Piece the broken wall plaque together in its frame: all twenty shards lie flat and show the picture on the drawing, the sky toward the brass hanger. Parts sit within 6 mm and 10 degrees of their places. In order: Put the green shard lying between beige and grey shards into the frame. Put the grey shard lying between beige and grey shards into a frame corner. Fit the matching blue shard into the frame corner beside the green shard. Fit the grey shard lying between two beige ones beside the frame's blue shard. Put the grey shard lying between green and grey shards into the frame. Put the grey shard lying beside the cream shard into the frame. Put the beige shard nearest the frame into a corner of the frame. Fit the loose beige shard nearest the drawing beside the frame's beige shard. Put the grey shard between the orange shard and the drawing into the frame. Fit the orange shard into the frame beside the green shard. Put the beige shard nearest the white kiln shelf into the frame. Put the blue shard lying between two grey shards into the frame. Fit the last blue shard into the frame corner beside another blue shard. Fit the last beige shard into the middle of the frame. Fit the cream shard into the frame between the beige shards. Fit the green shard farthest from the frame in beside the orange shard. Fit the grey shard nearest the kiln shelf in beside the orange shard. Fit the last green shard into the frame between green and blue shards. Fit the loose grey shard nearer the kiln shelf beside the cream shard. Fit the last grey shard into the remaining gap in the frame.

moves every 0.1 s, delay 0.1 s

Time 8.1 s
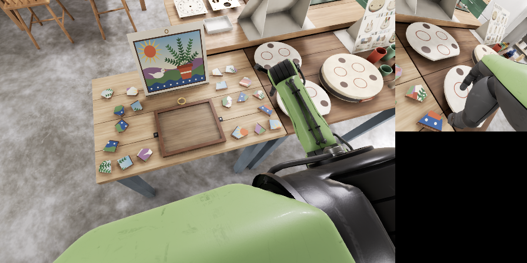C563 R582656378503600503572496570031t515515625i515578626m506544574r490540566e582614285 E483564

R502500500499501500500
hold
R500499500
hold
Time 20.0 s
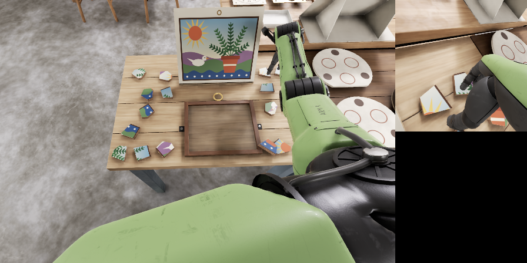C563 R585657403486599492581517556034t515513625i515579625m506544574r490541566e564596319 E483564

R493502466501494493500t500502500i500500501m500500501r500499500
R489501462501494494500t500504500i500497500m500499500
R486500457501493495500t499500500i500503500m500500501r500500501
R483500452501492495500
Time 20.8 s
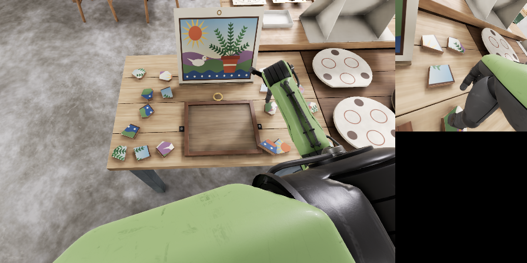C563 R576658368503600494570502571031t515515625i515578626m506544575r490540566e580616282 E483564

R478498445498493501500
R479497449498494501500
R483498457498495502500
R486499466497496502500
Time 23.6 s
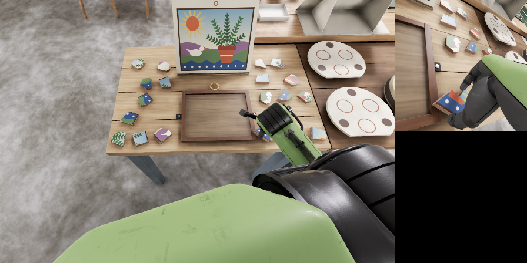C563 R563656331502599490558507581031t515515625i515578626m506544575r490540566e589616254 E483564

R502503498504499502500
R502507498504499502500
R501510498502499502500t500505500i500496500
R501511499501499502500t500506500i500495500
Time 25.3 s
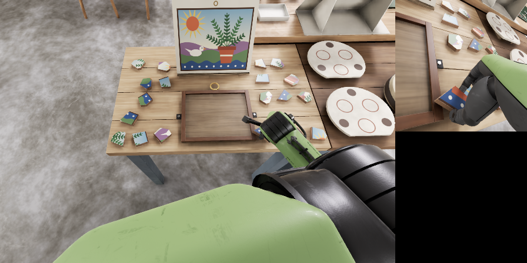C563 R563660331498600495557505582021t515522624i515571626m507544568r490540560e592613250 E483564

R494490496498493497500
R490492492497487496500m500500497r500501498
R487494489496483496500
R487497488495483496500m500501498r500501498
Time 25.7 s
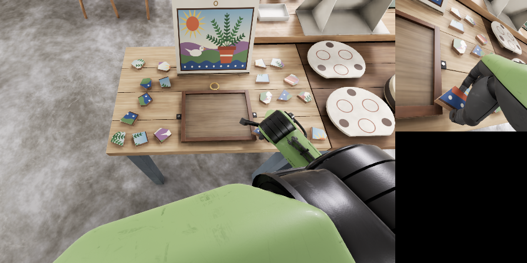C563 R561656329504600492546505589021t515522624i515571626m507544565r490542557e592614250 E483564

R489498489496485496500
R492500491497489497500
R494500494497492498500
hold
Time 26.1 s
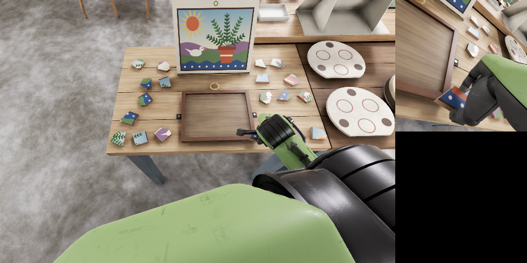C563 R557655324511599488528508596021t515522624i515571626m507545564r490542556e590615247 E483564

R498500499
hold
hold
B500500501
R500500500 B500500510
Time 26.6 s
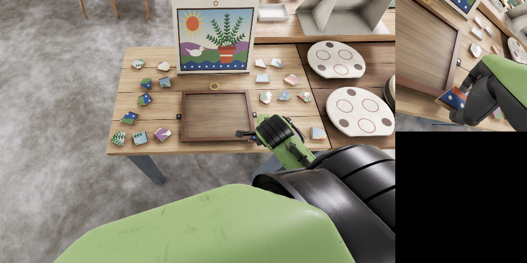C563 R557655324511599487526509596021t515522624i515571626m507545564r490542556e589615247 E483564

B500500528
B500500546
R499500501 B500500558
B500500561
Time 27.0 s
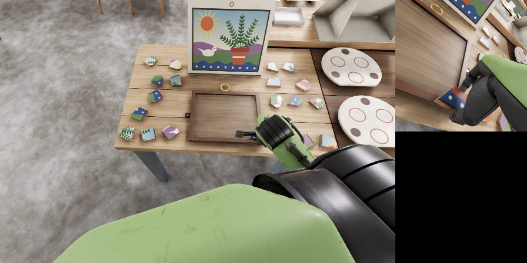C563 R556655324511599488526509596021t515522624i515571626m507545564r490542556e589615245 E483564

B500500557
B500500544
B500500525
hold
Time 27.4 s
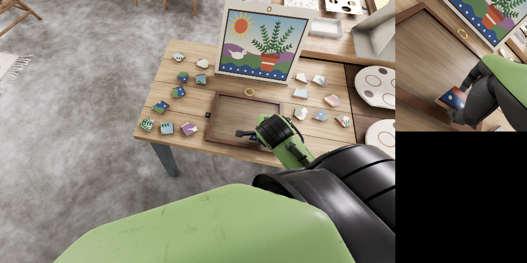C563 R557655324512599487526509596021t515522624i515571626m507545564r490542556e589615246 E483564

hold
hold
hold
R500499500
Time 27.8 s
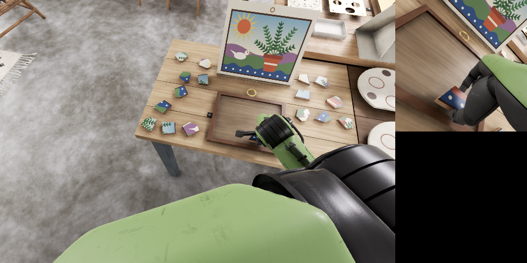C563 R556656324511599487526509596021t515522624i515571626m507545564r490542556e589616247 E483564

hold
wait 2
R498500501500499500500
R497500503500498500500t502512497m500500499r500501500
R497500502
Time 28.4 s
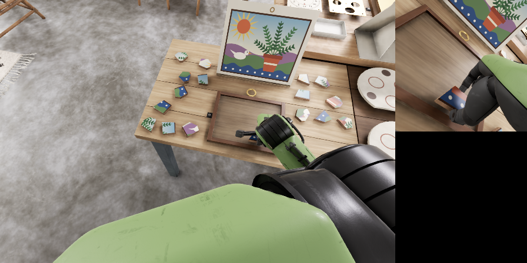C563 R556655324512599488526509596021t515522624i515571626m507545564r490542556e589616247 E483564

hold
hold
hold
B500500498
B500500494
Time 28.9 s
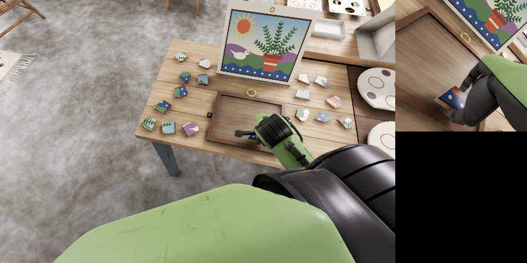C563 R556655325512599488524509597021t516522624i515571626m507545563r490543556e588616247 E483564

B500500491
hold
hold
hold
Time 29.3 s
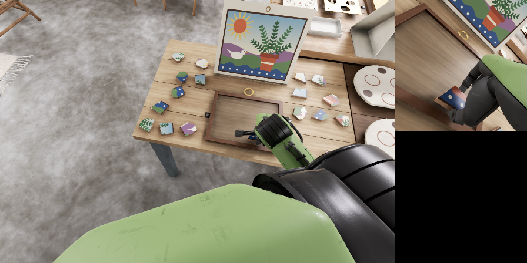C563 R556655325512599488524509597021t516522624i515571626m507545563r490543556e588616247 E483564

R500501500
R500505502500498500500
R500510503500497500500
R500509503
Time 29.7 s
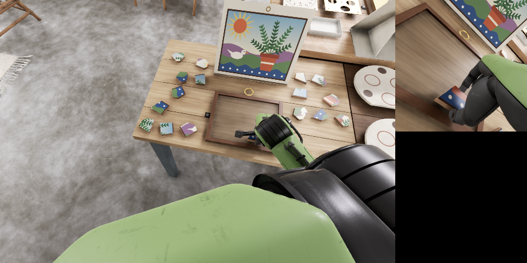C563 R556657325512599488523509597021t516522624i515571626m507545563r490543556e588616247 E483564

R500506501
R500504500
R500503500
R500503500500500500500
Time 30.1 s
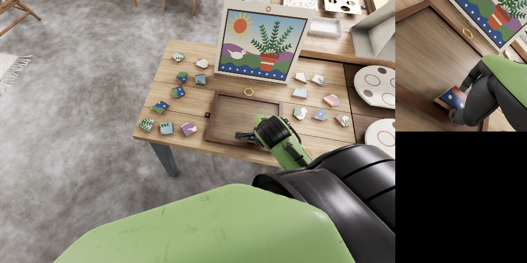C563 R556660326512599488522510597021t516522624i515571626m507545563r490543556e587617246 E483564

R499503500
R499502499
R500501499500500500500
R500500498
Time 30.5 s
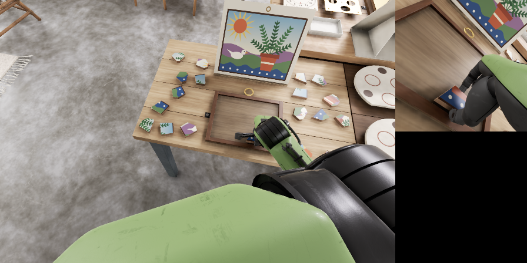C563 R556661325511599487522510597021t516522624i515571626m507545563r490543556e587617246 E483564

hold
hold
R499500499500500500500
Rt500512498
hold
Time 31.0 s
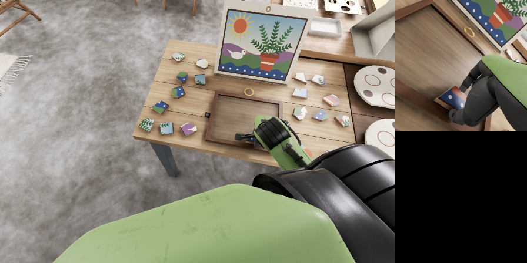C563 R556661325511599487521510597021t516522624i515571626m507545563r490543556e587617245 E483564

hold
R500500500
R500501500
hold
Rt501509499i501491498
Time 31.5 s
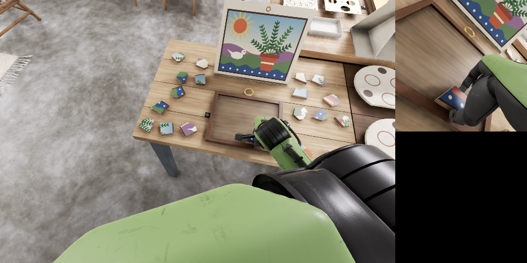C563 R556661325511599487521510597021t515522624i515571626m507545563r490543556e587616245 E483564

Rt500503500i500497500
Rt500499500i500501500
Rt500498500i500502500
Rt500497500i500503500
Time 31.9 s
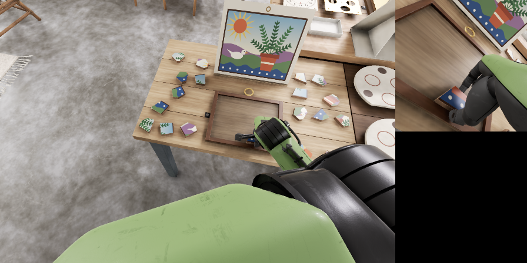C563 R556661325511599487521510597024t515520625i515573626m507545563r490543556e587617245 E483564

Rt500497500i500503500
Rt500498500m500499502r500499502
Rm500499506r500498506
Rm500500507r500497507
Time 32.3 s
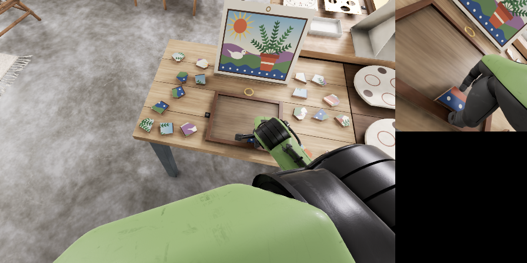C563 R556661325511599487521510597027t515517625i515576626m507544565r490542558e587617245 E483564

Rm500500506r500498506
Rm500500506r500499504
Rr500500503
hold
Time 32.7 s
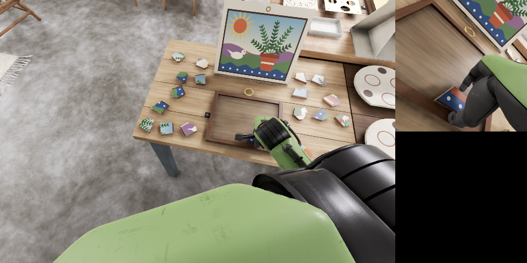C563 R556661325511599487521510597028t515517625i515576626m507544573r490540565e587617245 E483564

hold
R500494499500500499500
R501489501500501499500
R505488509502503499500
R510491518504507499500t500497500i500503500
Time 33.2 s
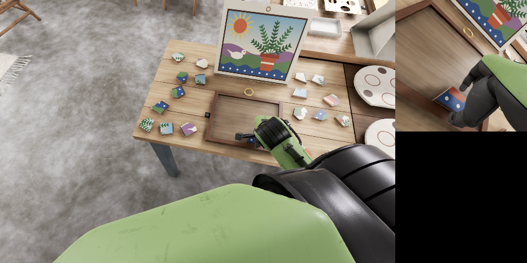C563 R556659325512598487522510597028t515517625i515576626m507544574r490540566e588616246 E483564

R518494528505512499500t500490500i500511500
R526495535505517499500t500490500m500500501
R536497539505522498500
R543498541505527498500
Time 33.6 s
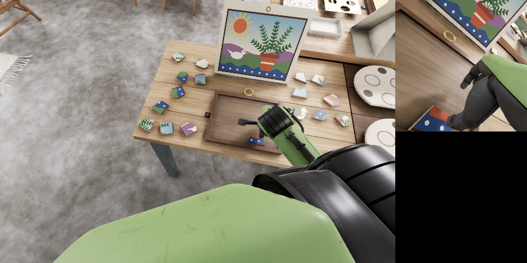C563 R563656335511599491537504593039t515510625i515585626m507544574r490540566e590615255 E483564

R548499539504530498500
R550499534503532498500
R550500528503533498500
R550500524504533498500
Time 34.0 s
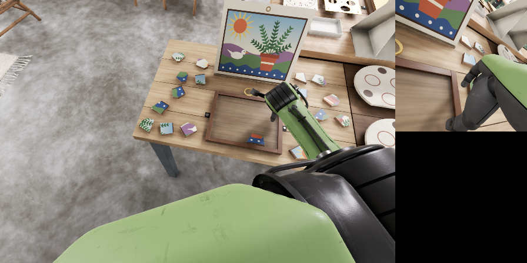C563 R581656351510599492572498569043t515507625i515587626m507544575r490540566e591613270 E483564

R548499519504533499500
R546499516505534499500
R544500513506533499500
R543500510506533499500
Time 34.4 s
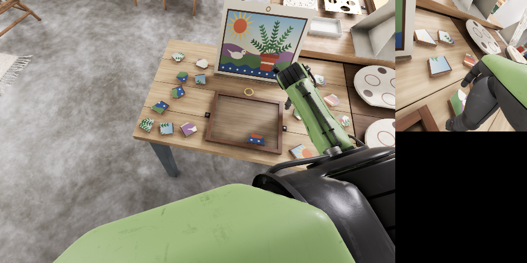C563 R601657361508599493596495527043t515507625i515587626m507544575r490540566e589610284 E483564

R540500509508531499500
R536500509510529499500
R531500509511524499500
R526499508510518499500
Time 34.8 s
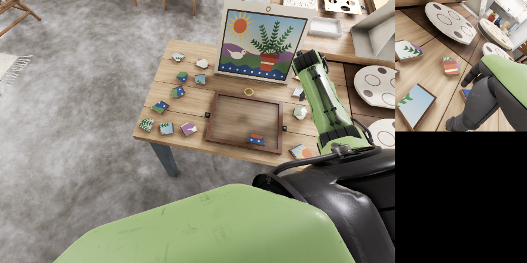C563 R617657366506600501598494482043t515507625i515587626m507544575r490540566e587605295 E483564

R519498506508512499500
R512498505506508499500
R506499502504504499500
hold
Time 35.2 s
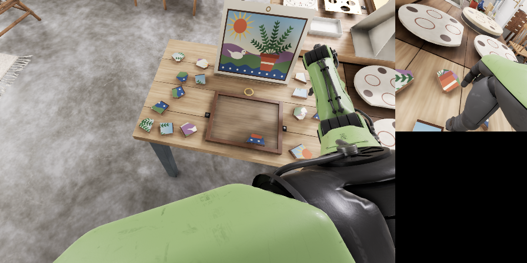C563 R626657369509599511592496461043t515507625i515587626m507544575r490540566e586601300 E483564

hold
R499500500500500500500
B500500501
B500500510
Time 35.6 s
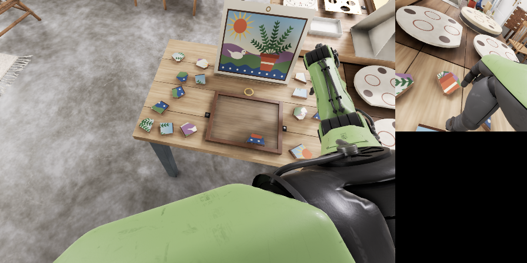C563 R626657369509599513592496460043t515507625i515587626m507544575r490540566e587601300 E483564

B500500526
B500500539
R498499501 B500500538
B500500523
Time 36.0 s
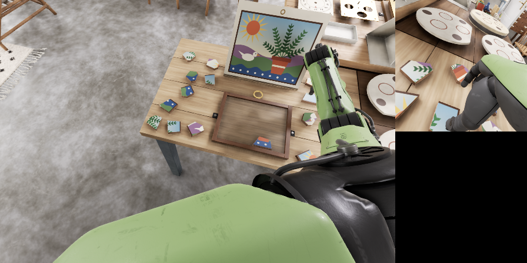C563 R626657370509599513592496460043t515507625i515587626m507544575r490540566e588601299 E483564

hold
R502500498
hold
hold
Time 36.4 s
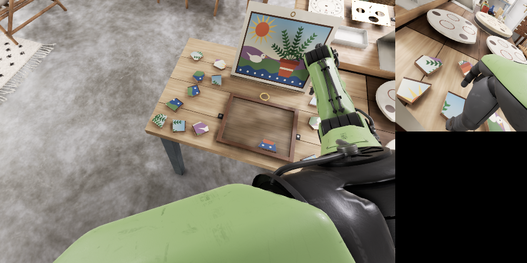C563 R626657369509599512592496460043t515507625i515587626m507544575r490540566e586601300 E483564

hold
R500506499
R501512498501499500500
R500516497501499501500
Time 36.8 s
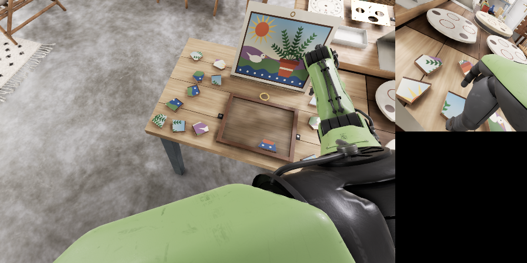C563 R626658369509599513592497460043t515507625i515587626m507544575r490540566e587601300 E483564

R500515498501499501500t500505500i500498500
R500513499t500506500i500497500
R500509500
R500505500t500504500i500497500
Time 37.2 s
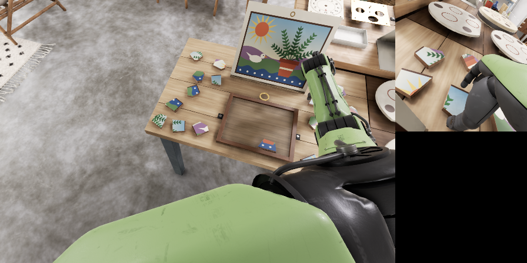C563 R626664368508599514592498462038t515512625i515585626m507544575r490540566e586603299 E483564

R500501500500500500500t500503500i500496500
R500500500
Rt500498500i500500499
Rt500503500i500497500m500500499
Rt500508499i500492499m500500497r500500498
Rt501511499i501489500r500500497
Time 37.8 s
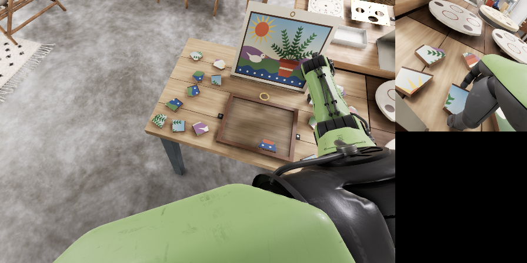C563 R626665368507599514592498462034t515514625i515582625m507544573r490540565e585603299 E483564

Ri501489499m500500497
Rt500512499i501487499m500500497r500500497
Rm500500497r500500497
R499500500i501488499m500500497
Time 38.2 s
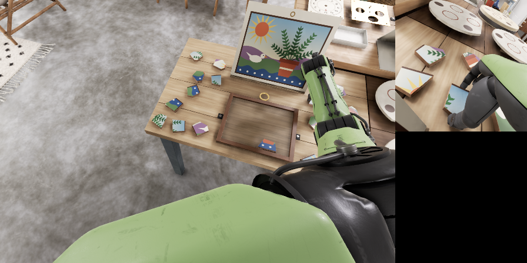C563 R626665368507599514592498462033t515515625i515580625m507544570r490540562e585603299 E483564

Rt501512498m500500497r500500497
hold
Rm500500497r500501497
hold
Rm500500497
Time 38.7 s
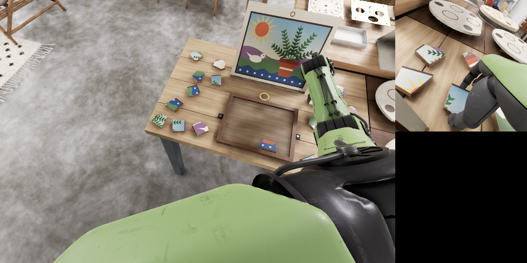C563 R626665368507599514592499462032t515515624i515581626m507544566r490541558e585603299 E483564

R500496500m500501498r500501499
R499490500500500499500
R500487502501497497500
R502489503504492496500
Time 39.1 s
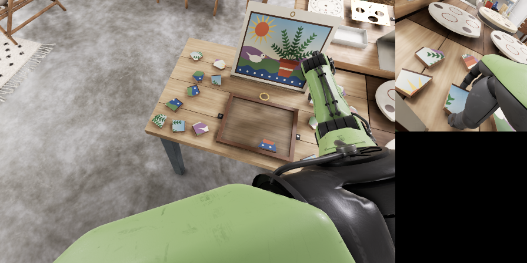C563 R626662369509598515593497463033t515515624i515581626m507545563r490542556e586603298 E483564

R503491502507486493500
R502492501509479491500
R498492497510473491500
R492492492508468491500
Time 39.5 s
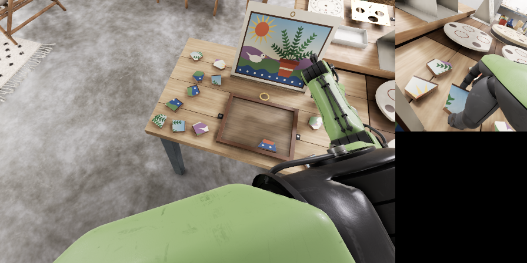C563 R627658370514595527598490484033t515515624i515581626m507545563r490542556e592604289 E483564

R485493485505466492500
R479494481502464494500
R473496478498464495500
R469497476495464497500
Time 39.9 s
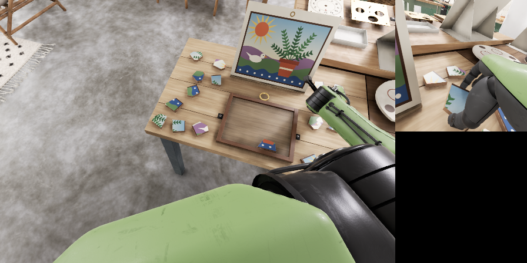C563 R620655364508592538592479532033t515515624i515580626m507545563r490542556e608595270 E483564

R466499475492465498500
R464501476489466498500
R465502478488470498500
R469501481488475499500
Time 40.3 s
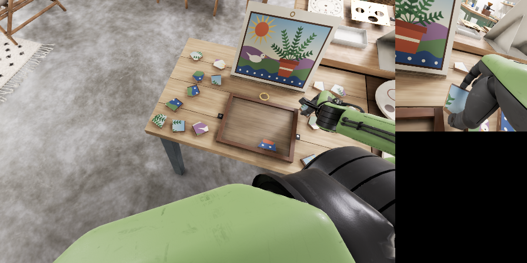C563 R604655352494597525561484578033t515515624i515581626m507545563r490542556e621569269 E483564

R476500486490481499500
R483501491493486499500
R491500496496492499500
R497500498
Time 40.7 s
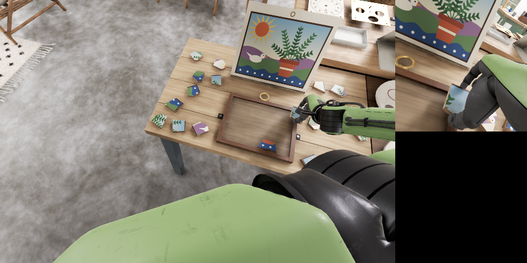C563 R596656347491599513543492590033t515515624i515581626m507545563r490542556e622559276 E483564

R500499500499499500500
hold
hold
hold
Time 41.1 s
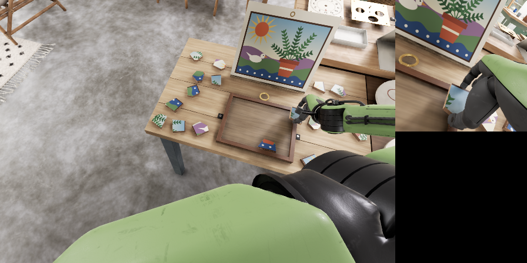C563 R596655347491599512542493591033t515515624i515581626m507545563r490542556e621556279 E483564

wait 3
R500500500
Rt502512499r500501499
hold
hold
B500500505
